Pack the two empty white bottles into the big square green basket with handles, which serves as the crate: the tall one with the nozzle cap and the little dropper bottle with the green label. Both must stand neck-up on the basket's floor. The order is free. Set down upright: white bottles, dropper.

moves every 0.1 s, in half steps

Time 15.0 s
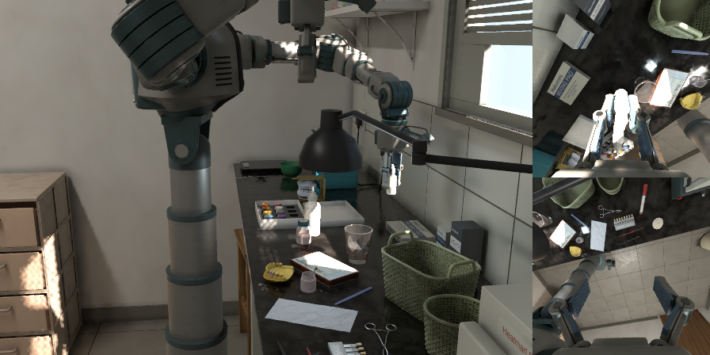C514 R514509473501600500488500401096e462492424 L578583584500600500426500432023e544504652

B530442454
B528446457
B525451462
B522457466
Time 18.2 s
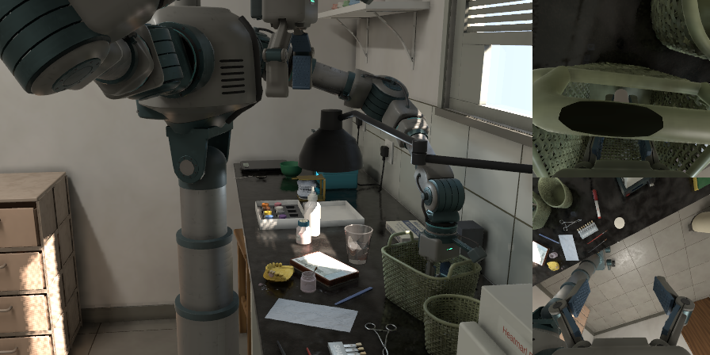C514 R506509423501600500468500405096e445492386 L588627520500600500414500449023e567530584

L498506502
hold
L498502502
hold
L500498502
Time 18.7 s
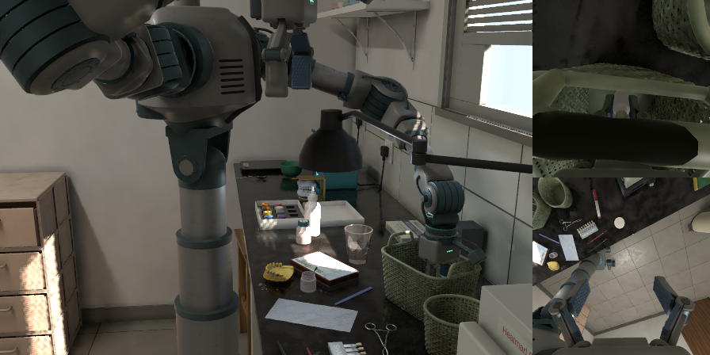C514 R506509423501600500468500405096e445492386 L588628520500600500414500449023e567530584

hold
hold
hold
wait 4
L498498502500500500515
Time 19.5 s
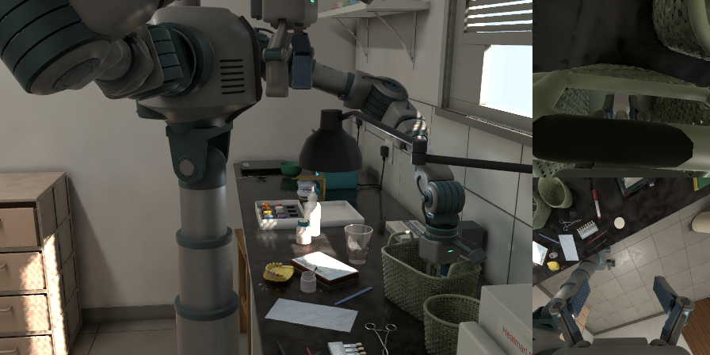C514 R506509423501600500468500405096e445492386 L588628520500600500414500449023e567530584

hold
hold
L498496502
hold
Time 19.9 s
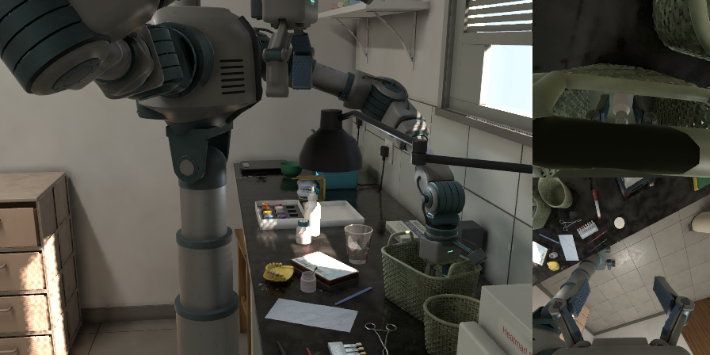C514 R506509423501600500468500405096e445492386 L588628520500600500414500449038e567530584

L498482502
L496462501
L498438500
L498416502
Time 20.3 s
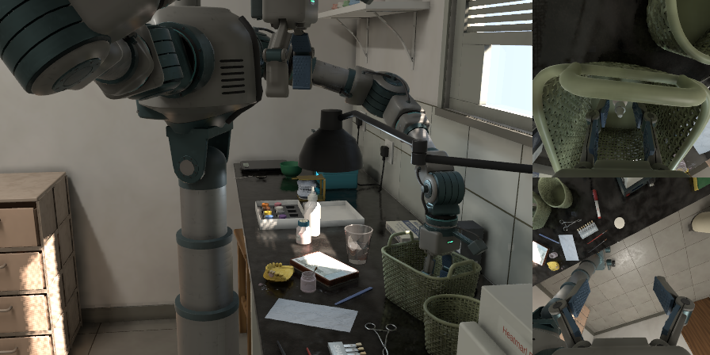C514 R506509423501600500468500405096e445492386 L588621519500600500414500449038e568526586

L497400505
L498390509
L496388521
L494394538
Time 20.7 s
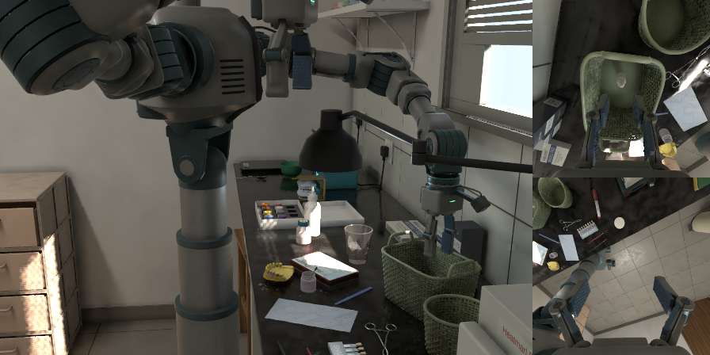C514 R506509423501600500468500405096e445492386 L588602520500600499414500449038e570513594

L489414562500494500500
L484436587500486500500
L481460604500480502500
L481480610500476502500e465484593
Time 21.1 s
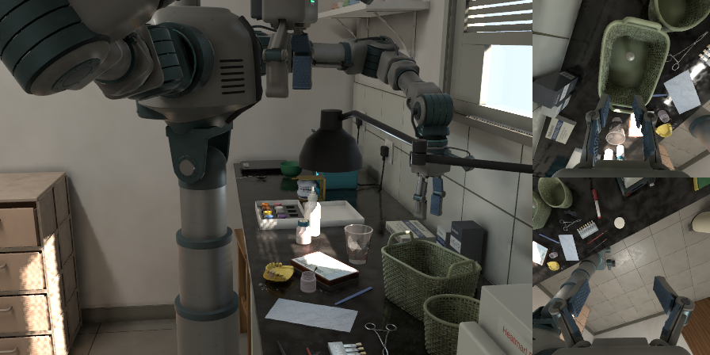C514 R506509423501600500468500405096e445492386 L584585537501600499419500442038e566505612

L478492615502472502500e457488595
L475496614502472502500e450490592
L470498611500472502500
L468496609500472502540
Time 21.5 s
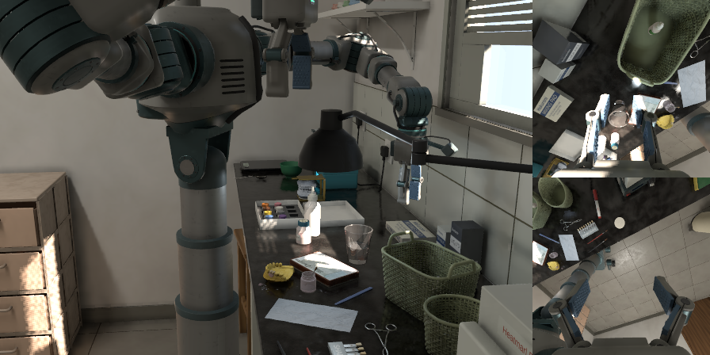C514 R506509423501600500468500405096e445492386 L579584561501600499432500427038e555503633

L462498610502472502500
L458498609502472500500
L453498606500472500500
L448498603500472502500
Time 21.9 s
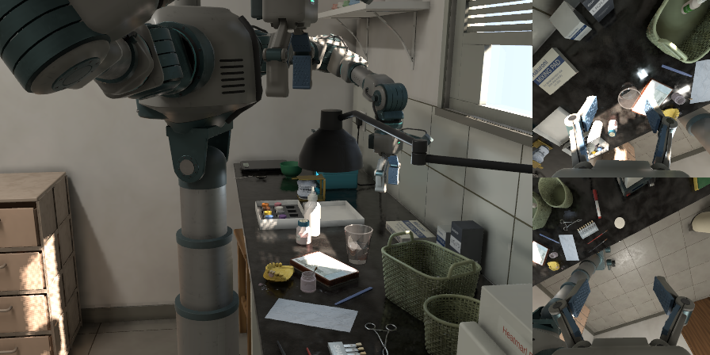C514 R506509424501600500468500405096e445492386 L570583584501600499449500414078e535504652

L446498600502472502500
L443498596502472500500
L436498593502472500500
L432496592500472502500e371506536
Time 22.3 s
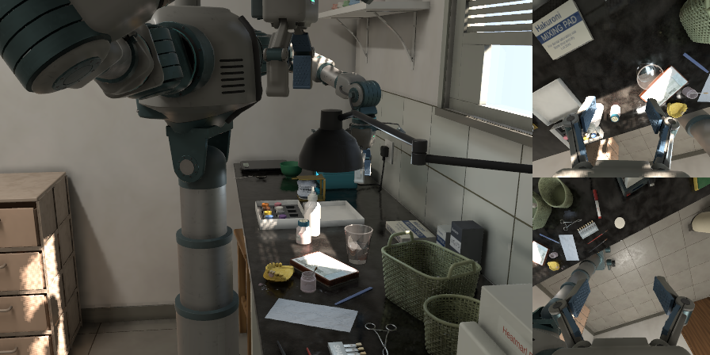C514 R506509424501600500468500405096e445492386 L558583605501600500468500405078e510505664

L429496589500472502500e367506526
L428498585502472502500e368500516
L428502585502474502500e376496502
L430506584500474500500e379490491
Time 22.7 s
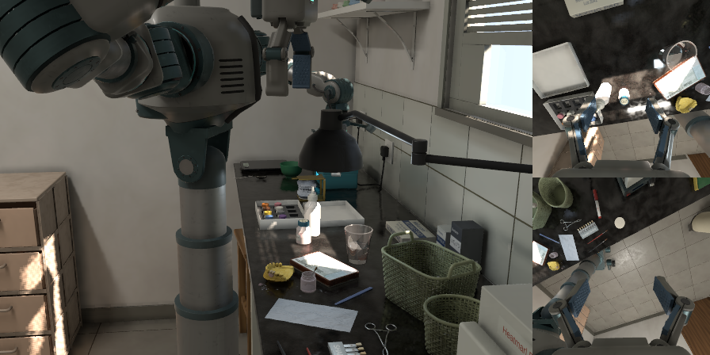C514 R506509424501600500468500405096e445492386 L542583624500600500488500401078e480505668

L435516577500480500500e395488486
L442524565e423488484
L461532545e459494492
L480536523e491504498
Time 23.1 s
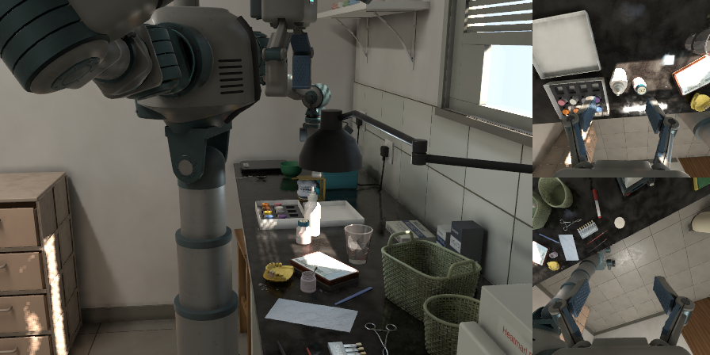C514 R506509424501600500468500405096e445492386 L530589637500600499497499400078e462503665

Re502502500 L493528508e506508501
hold
L500500500
hold
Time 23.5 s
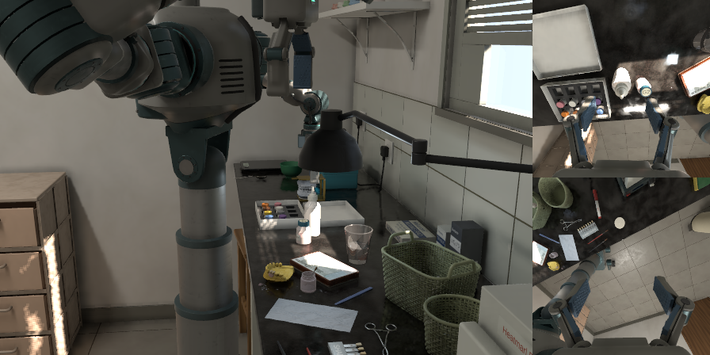C514 R506509424501600500469500405096e446492386 L530593638500600500497500400078e463504665

hold
hold
hold
L499496496
hold
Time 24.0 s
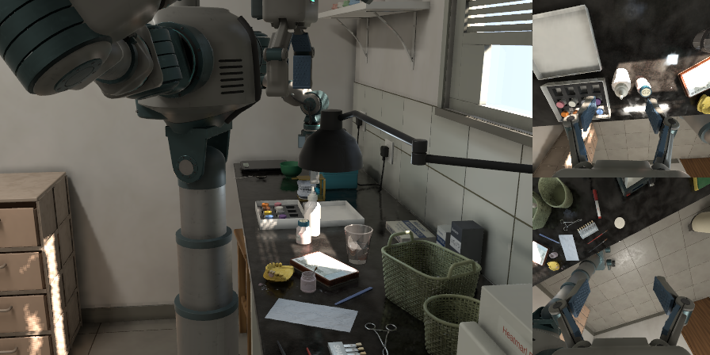C514 R506509424501600500468500405096e446492386 L530593638500600500497500400078e463504665

hold
hold
L496520499
L491544498e530494506
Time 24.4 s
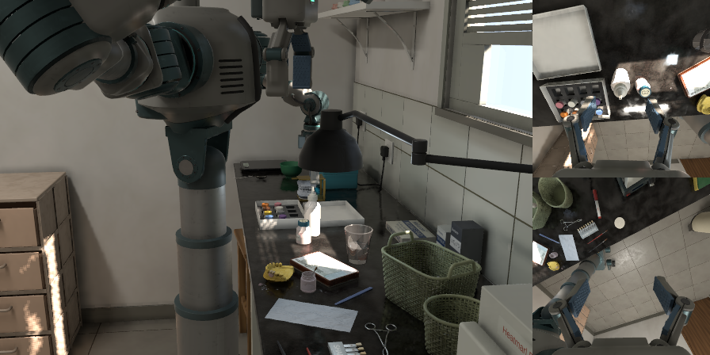C514 R506509424501600500468500405096e446492386 L530595638500600500497500400078e464504665

L492562500e552486511
L494570499e568486512
L496570501e580488510
L498562500500500500500e579490508
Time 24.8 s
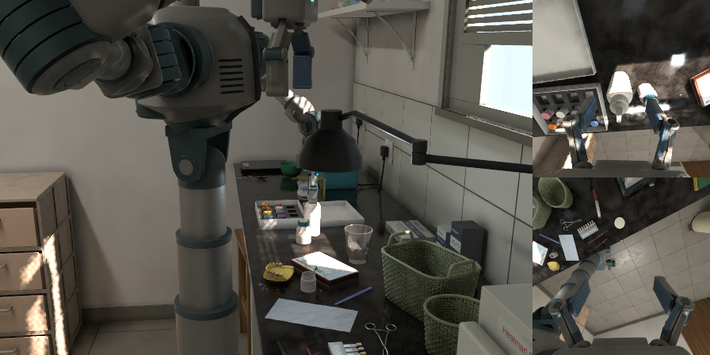C514 R506509424501600500468500405096e446492386 L529610638500600500497500400078e478501667

L498548498e572496501
L498532498e555498499
L496516499e527498500
hold
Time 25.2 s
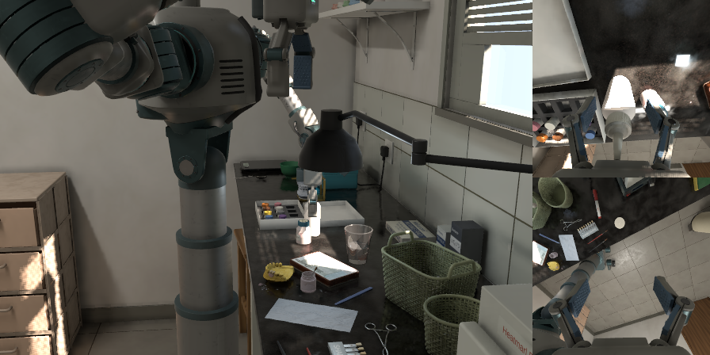C514 R506509424501600499468500405096e446492386 L529618638500600500497500400078e489501668

hold
L498498500500500500464
hold
hold
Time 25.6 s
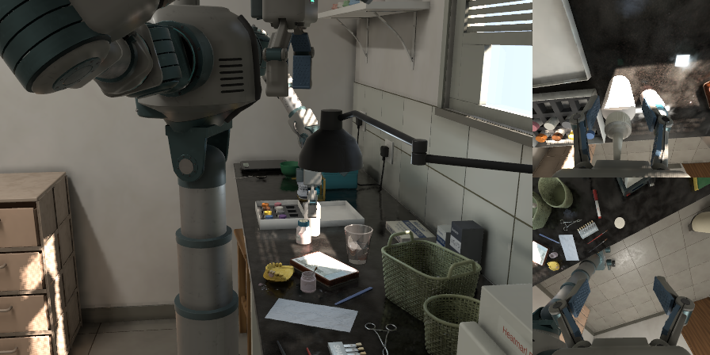C514 R506509424501600500468500405096e445492386 L529618638500600500497500400059e490501668

hold
hold
hold
L498492500500500500496
Re500502500 L498474500e488484501
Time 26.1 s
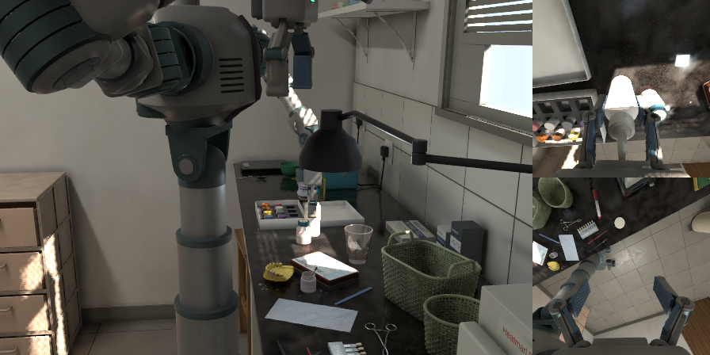C514 R506509424501600500468500405096e445492386 L529618638500600500497500400045e489501668

L498450498e479470498
L498428498500504500500e461458498
L498410498500508500500e444456496
L503398495500514500500e441458492
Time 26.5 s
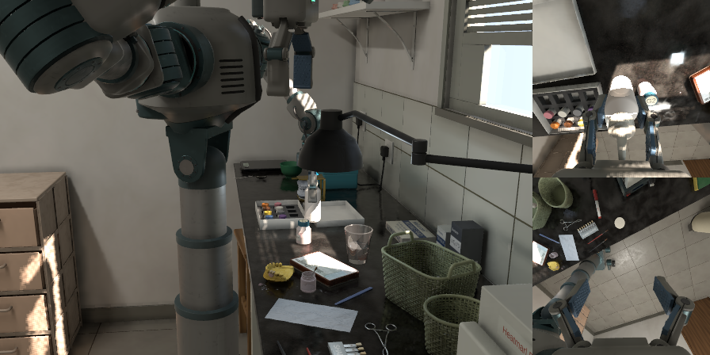C514 R506509424501600499468500405096e445492386 L529606638500600500495500400045e481493667

L510394488502522500500e451464490
L523400475500526500500e472474494
L539408463500526500500e500490498
L555424449500526500500e532506505
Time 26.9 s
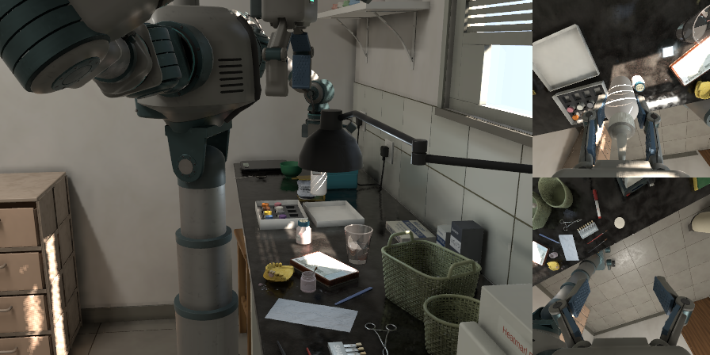C514 R506509424501600499468500405096e445492386 L534582633500600501477501403045e474487666

L564444437500526500500e565524509
L573464429500526500500e592534509
L578480426500528500500e609542503
L578490424500528500500e615548494
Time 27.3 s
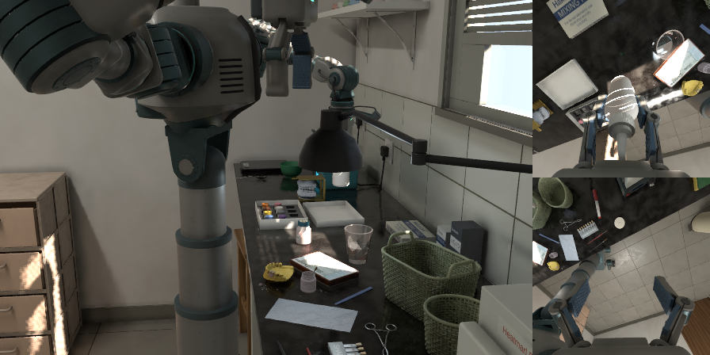C514 R506509424501600499468500405096e445492386 L550574619500600501459501409045e492493667

L573496421500526498500
L566498414500524498500
L560496409500526498500
L551496405500526498500
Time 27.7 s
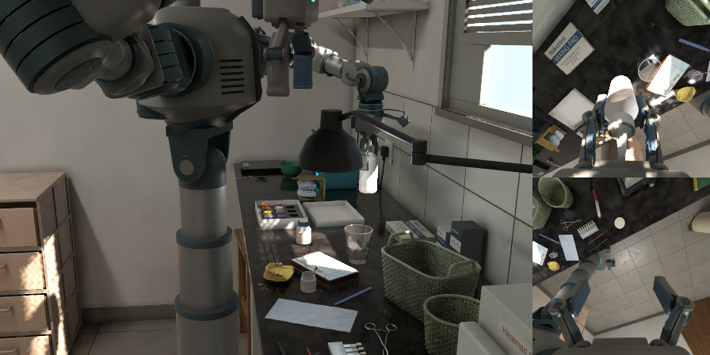C514 R506509424501600499468500405096e445492386 L565574601500600501442501419045e517503662

L545496403500526498500
L538496400500526500500
L531496397498526500500
L525498395498526498500e587522426
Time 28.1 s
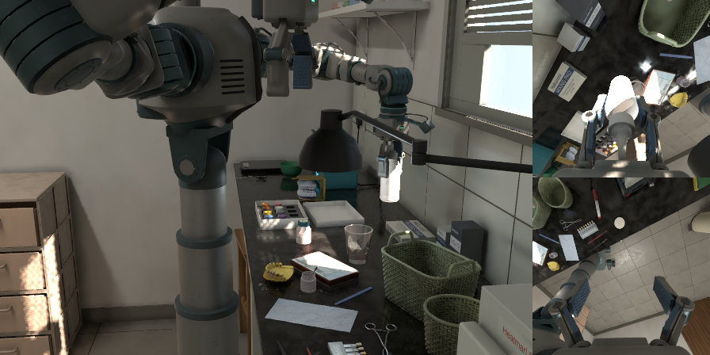C514 R506509424501600499468500405096e445492386 L574574579499600501427500432045e538511649

L520498393500526498500e582512423
L514496395500524498500
L510496392500524498500
L510498394498522498500
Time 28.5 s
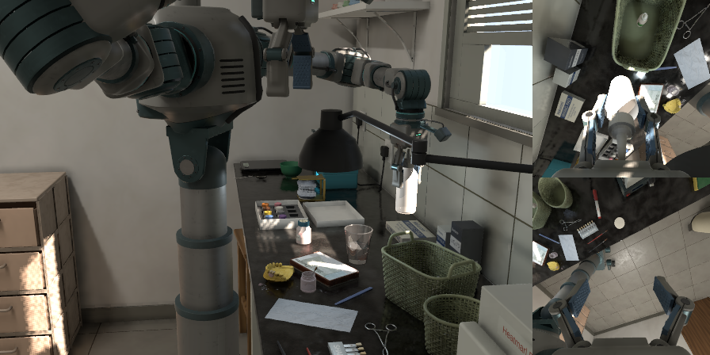C514 R506509424501600499468500405096e445492386 L578574556500600501415501447045e555514631

L509502398498520500500
L507508407498512500500
L506512421
L504520450
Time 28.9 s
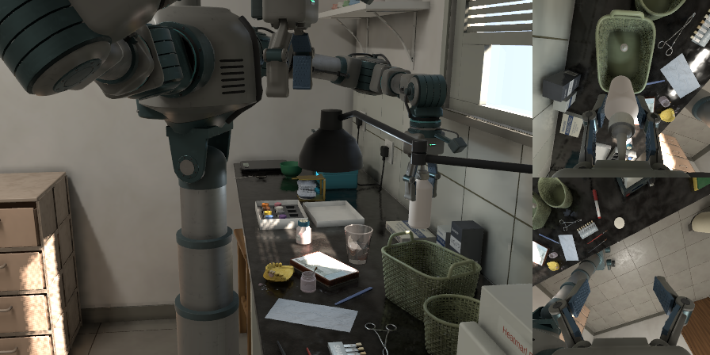C514 R506510423501600500468500405096e445492386 L581576535500600501411500455045e564518613

L503524475
L501516494
L498504502
hold
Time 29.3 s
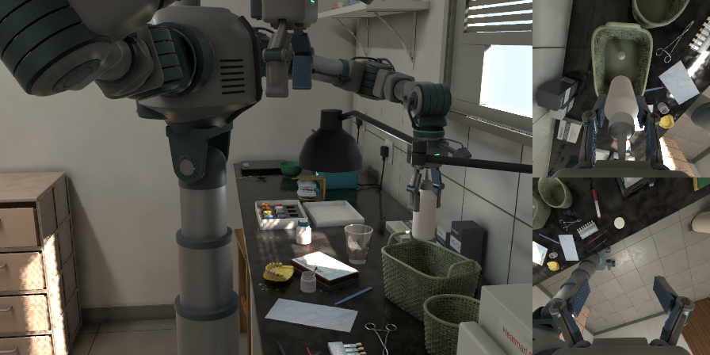C514 R506509423501600500468500405096e445492386 L581580531500600500411500455045e565520609

hold
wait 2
L499498504
L497498507
hold
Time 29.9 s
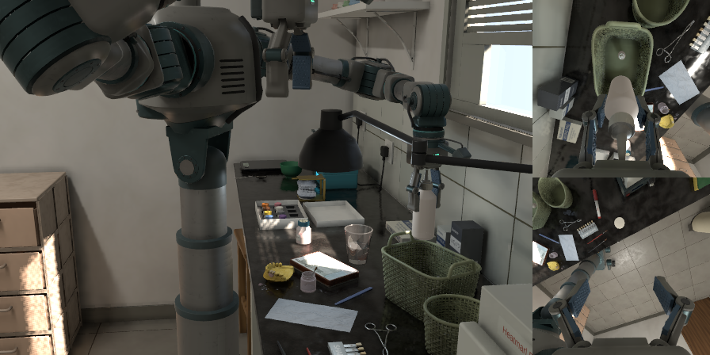C514 R506509423501600500468500405096e445492386 L581580531500600500411500455045e565520610

hold
hold
L498518502
L500544502
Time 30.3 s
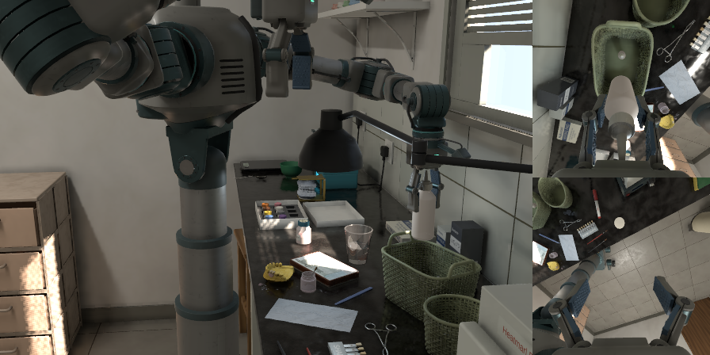C514 R506509423501600500468500405096e445492386 L581581532500600500411500455045e565521610

L500566502
L500578502
L498584502
L497586503
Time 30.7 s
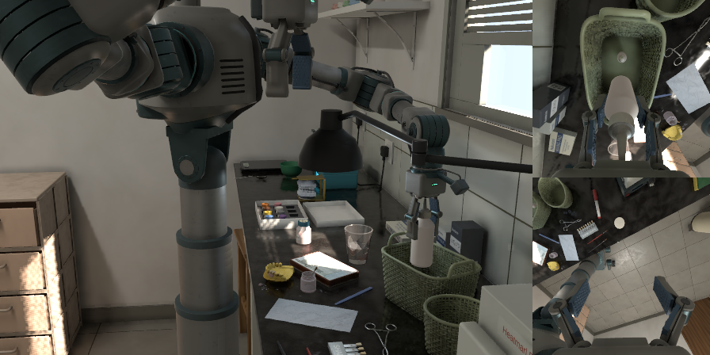C514 R506509423501600500468500405096e445492386 L582598532500600501411500455045e563528608

L497578503
L498564502
L498548502
L498534502
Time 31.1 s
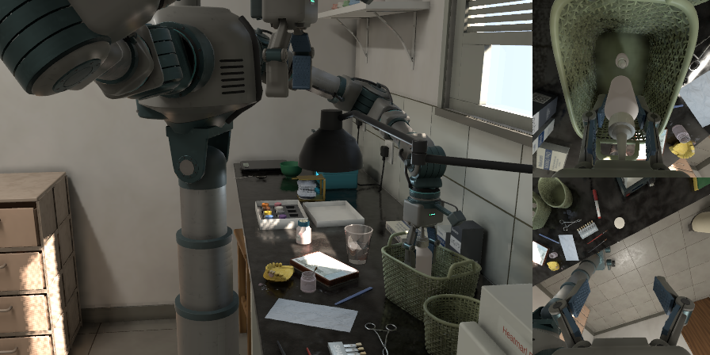C514 R506509423501600500468500405096e445492386 L581613532500600501411500455045e562535605

L498522502
L498514502
L498506502
hold
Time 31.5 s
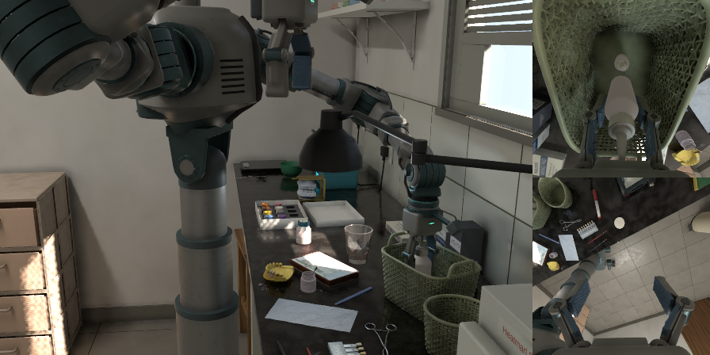C514 R506509423501600500468500405096e445492386 L581617532500600500411500455045e561537605

hold
L498498502
L498502502
L498506502
L498498502
hold
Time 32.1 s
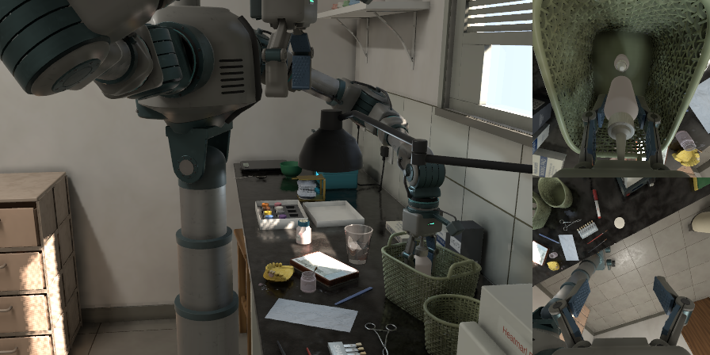C514 R506509423501600500468500405096e445492386 L581617532500600500411500455045e561537605

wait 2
L498496502
hold
L498496502500502500516
hold
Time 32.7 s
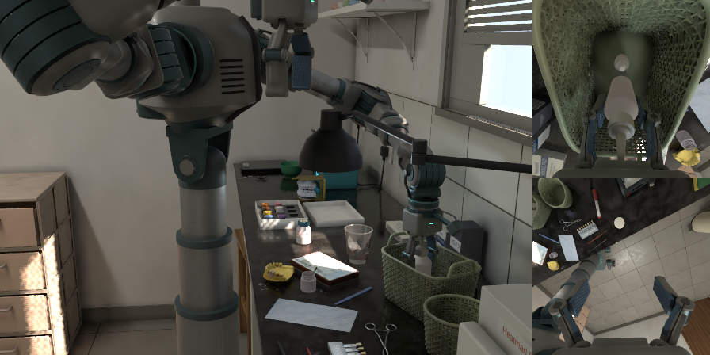C514 R506509423501600500468500405096e445492386 L581617532500600500411500455049e561537605

hold
hold
L498490502
L498472502
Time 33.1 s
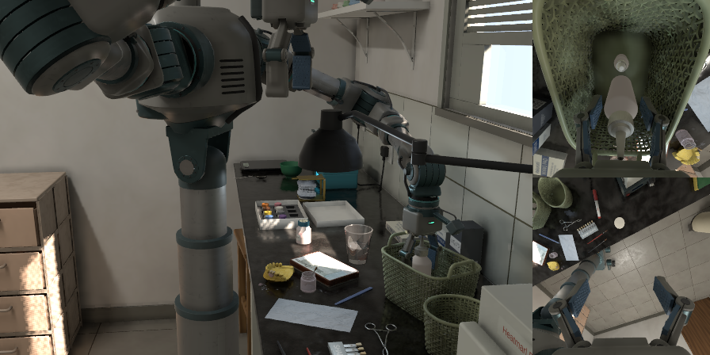C514 R506509423501600500468500405096e445492386 L581616532500600501410500455061e561536605

L499452504
L498434502
L498422502500500500535
L500412502
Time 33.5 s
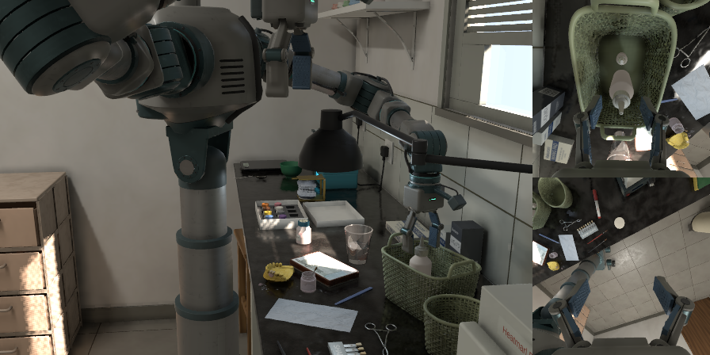C514 R506509423501600500468500405096e445492386 L581602532501600500411501455065e563531607

L498406502
L498406502
L499414504
L498426502
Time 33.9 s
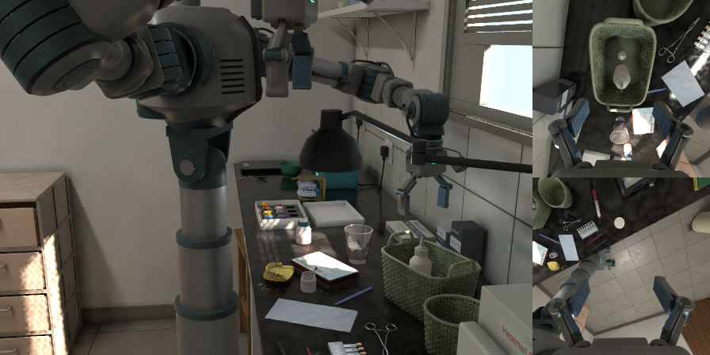C514 R506509423501600500468500405096e445492386 L581585532501600500411501455096e565522610

L498438502
L498454502
L500468502
hold
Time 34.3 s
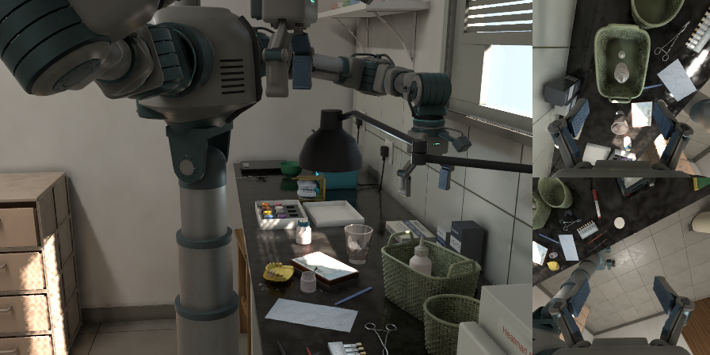C514 R506509423501600500468500405096e445492386 L581574532500600500411500455096e565518610

hold
L499498504
hold
hold
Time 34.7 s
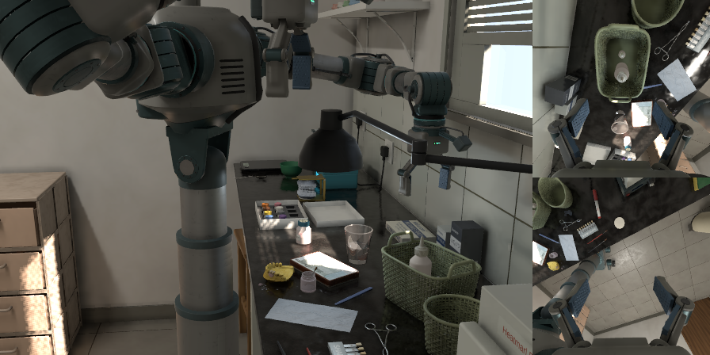C514 R506509423501600500468500405096e445492386 L581574532500600500411500455096e565517610

hold
hold
hold
hold
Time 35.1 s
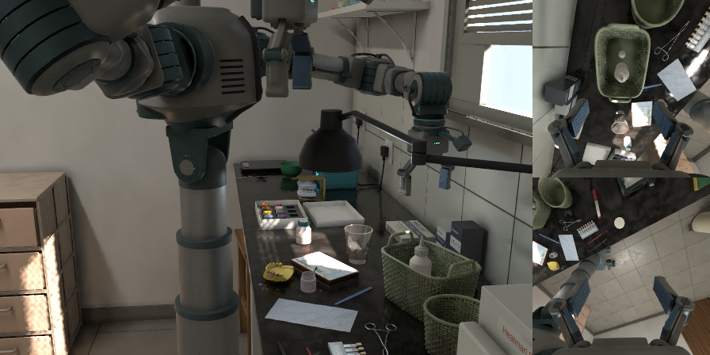C514 R506509423501600500468500405096e445492386 L581574532500600500411500455096e565517610

done
